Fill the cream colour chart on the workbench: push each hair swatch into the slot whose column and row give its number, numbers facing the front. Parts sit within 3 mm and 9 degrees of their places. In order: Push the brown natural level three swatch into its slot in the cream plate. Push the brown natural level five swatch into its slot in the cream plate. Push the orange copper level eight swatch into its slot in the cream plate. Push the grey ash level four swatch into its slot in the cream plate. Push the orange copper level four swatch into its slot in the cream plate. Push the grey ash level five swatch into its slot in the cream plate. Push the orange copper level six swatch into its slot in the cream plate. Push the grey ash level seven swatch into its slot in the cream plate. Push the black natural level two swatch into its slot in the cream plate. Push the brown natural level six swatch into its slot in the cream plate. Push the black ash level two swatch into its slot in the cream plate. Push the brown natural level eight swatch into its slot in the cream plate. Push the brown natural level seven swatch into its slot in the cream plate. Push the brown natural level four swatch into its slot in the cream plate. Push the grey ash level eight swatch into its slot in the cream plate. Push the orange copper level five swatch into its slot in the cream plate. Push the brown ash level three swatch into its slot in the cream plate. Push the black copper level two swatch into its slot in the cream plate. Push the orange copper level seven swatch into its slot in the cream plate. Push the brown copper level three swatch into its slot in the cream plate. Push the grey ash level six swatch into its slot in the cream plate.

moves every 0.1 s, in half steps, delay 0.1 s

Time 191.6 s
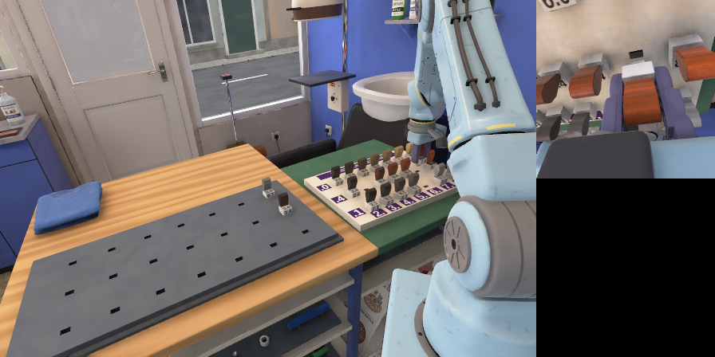C528 R596611455500600499592501540025e574503401

R501526498
R500524500
R500514500
R500506500
hold
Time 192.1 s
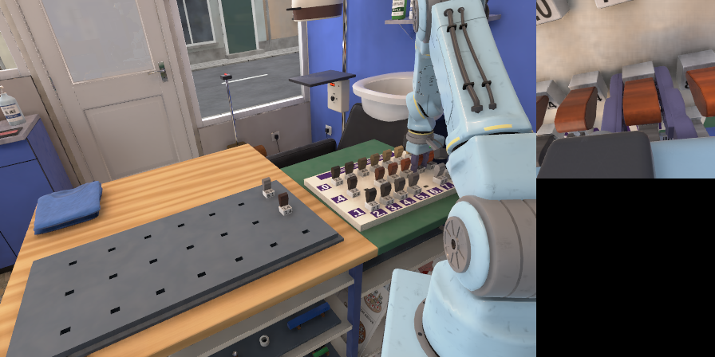C528 R596616455500600500592500540025e575506403

hold
R497502500500500500510
R494498498500500500509
hold
hold
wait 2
